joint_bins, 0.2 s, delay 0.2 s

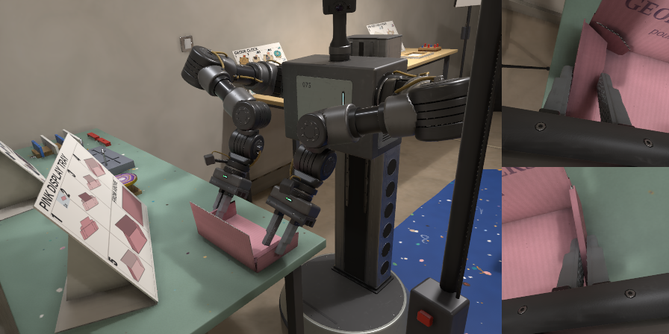R joints 110 -5 -116 101 -69 -22 16, 577 2 25, 61 1 -80, 1 -100 0, 6. L joints 106 37 -109 123 -66 -31 -5, 573 217 36, 60 -8 -80, 1 -99 11, 30. Torso joints 623. Base. Camera 1030 733 533, -57 -71 -40, -75 65 -9

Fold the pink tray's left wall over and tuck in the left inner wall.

128 128 128 128 128 128 128 7 117 151 138 129 157 137 110 69 128 128 128 128
